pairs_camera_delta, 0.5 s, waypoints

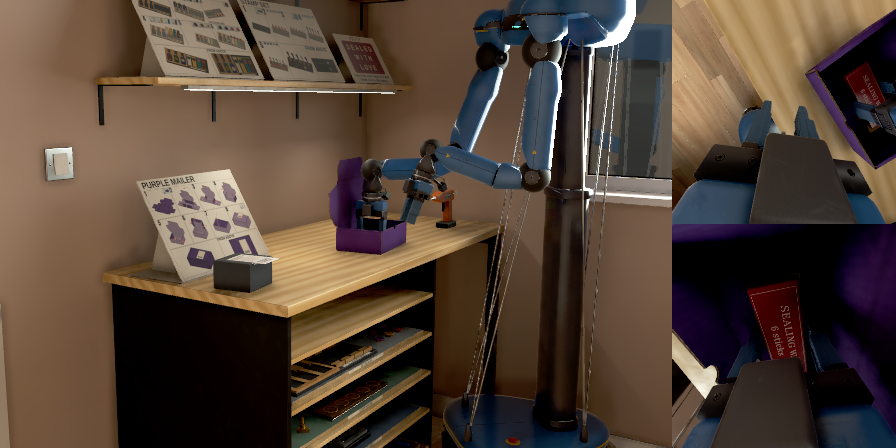R 118 43 2571, -1 99 16, -91 -7 41, 66. L 225 -17 2404, -33 94 4, -33 -15 93, 36. Base. Camera 493, 1 -99 -16

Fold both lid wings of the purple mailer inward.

R: position x=+12 y=-79 z=-16 rotation rx=-2.3 ry=-2.3 rz=+13.6 | L: position x=+1 y=+0 z=+0 | base forward=+0 left=+0 turn_left=+0.0
